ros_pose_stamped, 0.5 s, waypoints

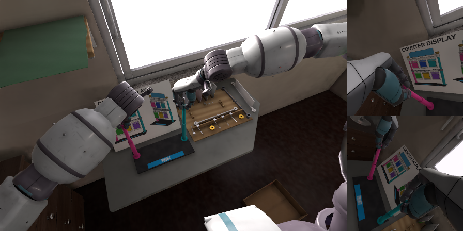R 649 152 291, 0 0 -100, 61 79 0, 4, tips 21 46 153, 30 70 154, 6 71 154. L 610 426 290, -1 1 -100, -73 -68 0, 4, tips 23 -43 153, 30 -67 154, 6 -68 154. Base. Camera 132 279 865, 63 -9 -77, -21 -98 -5
right_pose: {position: {x: 0.6493, y: 0.1517, z: 0.2906}, orientation: {x: -0.322, y: -0.947, z: 0.002, w: 0.002}}
right_gripper: {position: 0.0042}
right_thumb: {thumb_x: 0.0206, thumb_y: 0.0459, thumb_z: 0.1530}
right_index: {index_x: 0.0303, index_y: 0.0702, index_z: 0.1545}
right_middle: {middle_x: 0.0057, middle_y: 0.0708, middle_z: 0.1544}
left_pose: {position: {x: 0.6103, y: 0.4257, z: 0.2904}, orientation: {x: -0.916, y: 0.401, z: 0.005, w: 0.002}}
left_gripper: {position: 0.0039}
left_thumb: {thumb_x: 0.0229, thumb_y: -0.0432, thumb_z: 0.1527}
left_index: {index_x: 0.0297, index_y: -0.0667, index_z: 0.1538}
left_middle: {middle_x: 0.0055, middle_y: -0.0681, middle_z: 0.1544}
base: {forward: 0.0000, left: 0.0000, turn_left: 0.000}

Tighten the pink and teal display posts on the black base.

right_pose: {position: {x: 0.6512, y: 0.1549, z: 0.2907}, orientation: {x: -0.658, y: -0.753, z: 0.004, w: -0.002}}
right_gripper: {position: 0.0000}
right_thumb: {thumb_x: 0.0226, thumb_y: 0.0612, thumb_z: 0.1480}
right_index: {index_x: 0.0296, index_y: 0.0606, index_z: 0.1514}
right_middle: {middle_x: 0.0057, middle_y: 0.0669, middle_z: 0.1529}
left_pose: {position: {x: 0.6079, y: 0.4264, z: 0.2891}, orientation: {x: -0.693, y: 0.721, z: 0.000, w: -0.005}}
left_gripper: {position: 0.0000}
left_thumb: {thumb_x: 0.0228, thumb_y: -0.0568, thumb_z: 0.1481}
left_index: {index_x: 0.0292, index_y: -0.0577, index_z: 0.1503}
left_middle: {middle_x: 0.0058, middle_y: -0.0625, middle_z: 0.1519}
